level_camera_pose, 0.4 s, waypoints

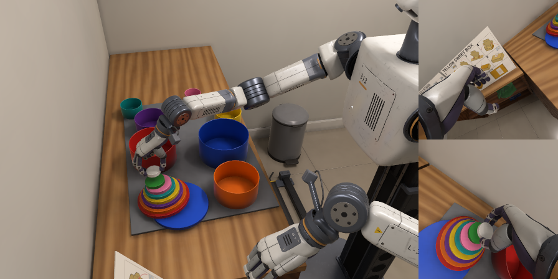R -190 788 789, 7 100 -4, -98 6 -18, 39, tips 15 21 124, 24 75 125, 6 76 125, -10 42 57, -22 41 51. L 124 663 370, 0 100 0, 98 0 18, 62, tips 15 -8 124, 21 -85 126, 4 -85 125, -12 -87 121, -27 -88 109. Base. Camera 935, -1 64 77, 100 1 0
R453697447507600496402506482039t500500500i500500500m500500500r500500500l500500500 L531666343500600500598500518062t500500500i500500500m500500500r500500500l500500500 B500500500

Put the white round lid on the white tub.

R457696467501600497401501487024t502522495i499488498m500488497l500500499
